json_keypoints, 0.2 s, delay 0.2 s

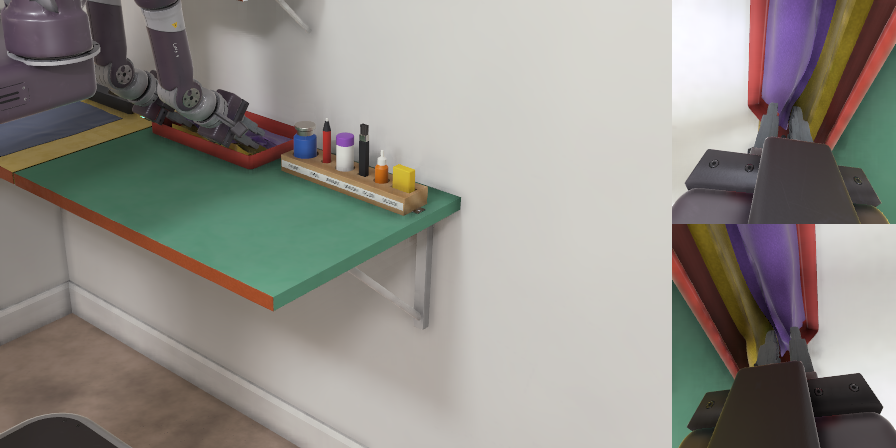R 562 -70 39, 78 -1 -62, 62 0 78, 18. L 559 125 37, 79 0 -62, -62 0 -79, 18. Base. Camera -727 -1430 767, 67 59 -44, 66 -75 0
{"right": {"points": [467.5, -69.4, 113.7, 549.8, -70.4, 24.3, 573.3, -70.4, 53.9]}, "left": {"points": [464.3, 124.1, 111.3, 546.8, 124.7, 22.1, 570.2, 124.5, 51.8]}, "base": [0.0, 0.0, 0.000]}

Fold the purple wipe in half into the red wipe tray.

{"right": {"points": [453.7, -69.1, 125.6, 536.0, -70.2, 36.3, 559.4, -70.1, 65.9]}, "left": {"points": [450.4, 124.0, 123.0, 532.9, 124.7, 33.8, 556.3, 124.5, 63.6]}, "base": [0.1, 0.0, 0.000]}
